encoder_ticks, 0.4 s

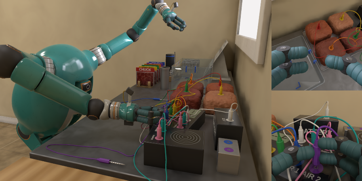R joints 130 93 -127 120 -38 -48 -134, 652 -304 82, 98 21 -4, 21 -97 8, 3, tips 0 -11 129, 12 9 131, -12 9 130. L joints 139 91 -65 88 -74 79 -83, 595 293 349, 66 -35 -66, -48 -88 0, 22, tips 0 20 130, 12 -20 131, -12 -19 130. Torso joints 345. Base. Camera 803 -980 346, -34 91 -26, 94 34 -1
3524,3111,598,3410,1617,1507,518,3,0,-11,129,12,9,131,-12,9,130,3634,3087,1306,3048,1205,2944,1102,22,0,20,130,12,-20,131,-12,-19,130,345,0,0,2048

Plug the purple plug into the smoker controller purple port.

3516,3109,601,3408,1614,1506,521,0,0,7,115,12,-7,120,-12,-7,120,3634,3086,1306,3047,1205,2944,1102,22,0,20,130,12,-20,130,-12,-19,130,345,0,0,2048
